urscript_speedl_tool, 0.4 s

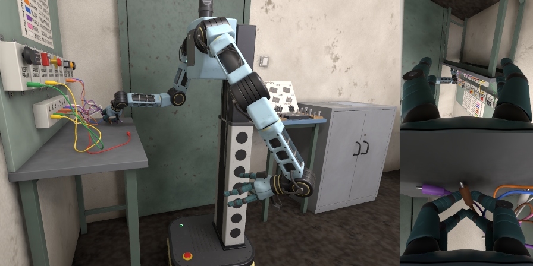R -532 245 1334, -56 55 61, -75 -2 -67, 10, tips 19 -13 130, 19 14 131, -19 5 129, -19 -6 129. L 140 378 732, -76 39 52, -52 12 -85, 112, tips 19 66 131, 19 -66 131, -19 -66 131, -19 66 131. Base. Camera 1101, 1 24 97, 100 -2 0

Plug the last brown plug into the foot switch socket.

speedl(in_tool([0.000, 0.000, 0.000, 0.00, 0.00, 0.00]), a=5) # right
rq_move(254) # right
set_thumb([0.000, 0.000, 0.002]) # right
set_index([0.000, 0.002, 0.003]) # right
set_middle([0.000, 0.000, 0.000]) # right
set_ring([0.000, -0.003, 0.003]) # right
speedl(in_tool([0.000, 0.000, 0.000, 0.00, 0.00, 0.00]), a=5) # left
rq_move(0) # left
set_thumb([0.000, 0.000, 0.000]) # left
set_index([0.000, 0.000, 0.000]) # left
set_middle([0.000, 0.000, 0.000]) # left
set_ring([0.000, 0.000, 0.000]) # left
set_base([0.000, 0.000, 0.000])
